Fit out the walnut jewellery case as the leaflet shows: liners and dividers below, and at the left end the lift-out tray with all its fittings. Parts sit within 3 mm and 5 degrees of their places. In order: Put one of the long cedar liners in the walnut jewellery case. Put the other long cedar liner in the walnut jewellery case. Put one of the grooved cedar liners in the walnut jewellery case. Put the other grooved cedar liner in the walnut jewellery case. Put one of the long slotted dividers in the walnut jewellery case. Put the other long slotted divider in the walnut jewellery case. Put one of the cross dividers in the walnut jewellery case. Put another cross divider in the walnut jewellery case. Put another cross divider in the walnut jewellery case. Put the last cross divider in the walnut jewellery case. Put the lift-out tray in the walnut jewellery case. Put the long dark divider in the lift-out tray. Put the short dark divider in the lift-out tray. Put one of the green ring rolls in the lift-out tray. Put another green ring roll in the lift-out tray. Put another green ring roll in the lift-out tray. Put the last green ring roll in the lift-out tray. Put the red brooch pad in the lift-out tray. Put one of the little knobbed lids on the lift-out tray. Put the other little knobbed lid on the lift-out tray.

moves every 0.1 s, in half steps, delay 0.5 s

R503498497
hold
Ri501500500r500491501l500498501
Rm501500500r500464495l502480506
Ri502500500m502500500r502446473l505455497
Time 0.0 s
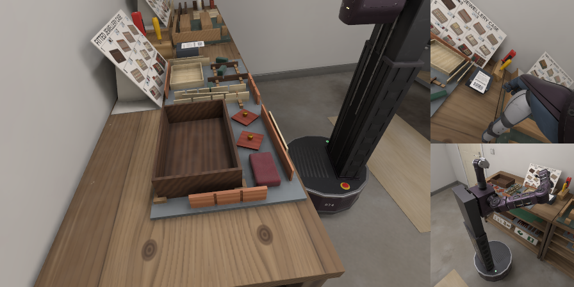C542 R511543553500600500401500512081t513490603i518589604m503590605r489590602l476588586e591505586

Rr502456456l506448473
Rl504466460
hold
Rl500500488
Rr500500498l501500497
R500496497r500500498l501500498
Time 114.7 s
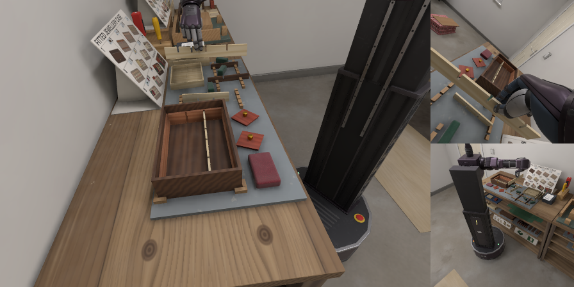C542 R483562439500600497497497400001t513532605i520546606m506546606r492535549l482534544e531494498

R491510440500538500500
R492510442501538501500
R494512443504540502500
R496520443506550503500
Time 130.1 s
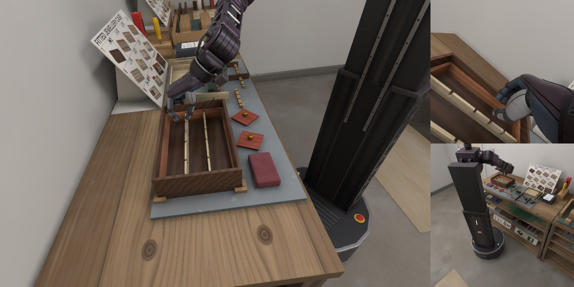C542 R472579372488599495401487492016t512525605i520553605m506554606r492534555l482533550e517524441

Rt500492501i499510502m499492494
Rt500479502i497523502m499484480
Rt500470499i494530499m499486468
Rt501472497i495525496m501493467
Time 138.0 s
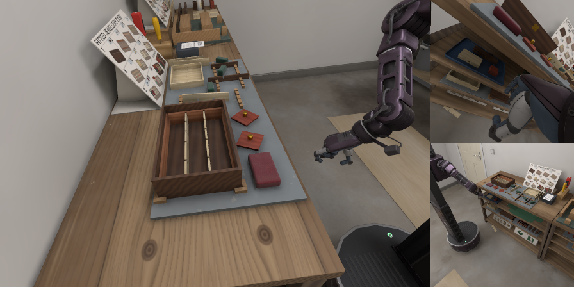C542 R577629363500600500403500522031t513509591i513569591m505537562r492534556l482533550e623547410

R501542499e500544500
R500546497e500546500
R499546499e500546500
R499546499e500546500
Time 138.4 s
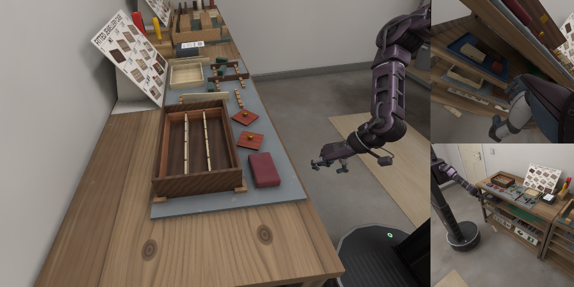C542 R577638363500600500403500522031t513509591i513569591m505537562r492534556l482533550e623556410

R501544499e500544500
R501544499e500544500
R501542499e500544500
R499542499e500544500
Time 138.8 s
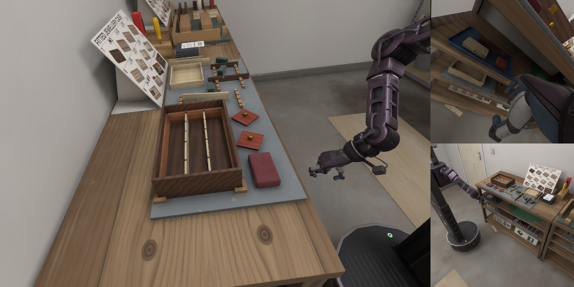C542 R577647363500600500403500522031t513509591i513569591m505537562r492534556l482533550e623565410

R501544499e500544500
R501544499e500544500
R501544499e500544500
R499542499e500544500
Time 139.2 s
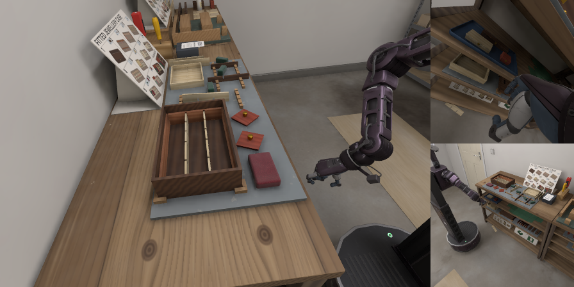C542 R577656363500600500403500522031t513509591i513569591m505537562r492534556l482533550e623574410

R499542499e500544500
R499542499e500544500
R501542499e499544501
R501548499e500548500
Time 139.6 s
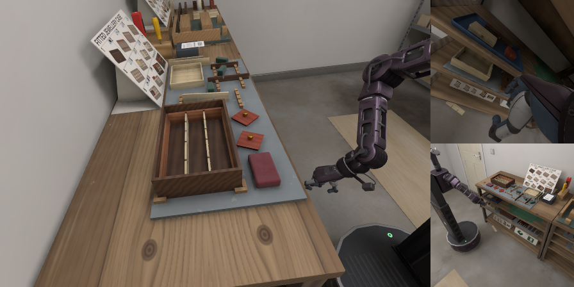C542 R578664363500600500403500522031t513509591i513569591m505537562r492534556l482533550e623582410

R501546499e500548500
R500546500e500546500
R500544500e500544500
R500546500e500546500
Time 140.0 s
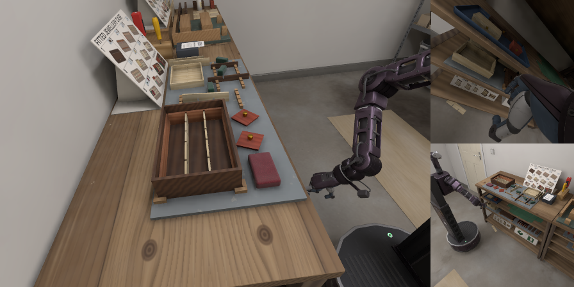C542 R577674363500600500403500522031t513509591i513569591m505537562r492534556l482533550e623593410

R500546497e500548500
R500546497e500548500
R500546500e500548500
R500546500e500546500
